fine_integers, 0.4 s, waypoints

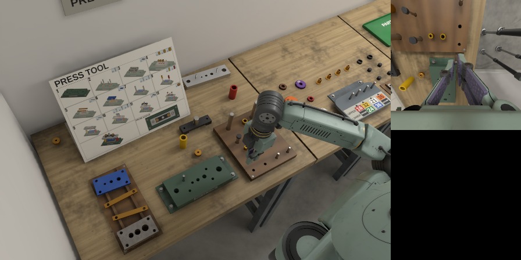R 530 -154 981, 0 -1 -100, -99 16 0, 6. Base. Camera 250 397 1931, 40 -41 -82, -65 -76 6
52985,-15407,98117,20371,-23844,59,636,0,0,0

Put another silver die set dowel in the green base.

57546,-1154,97999,20407,-23884,1,0,-1,0,-1
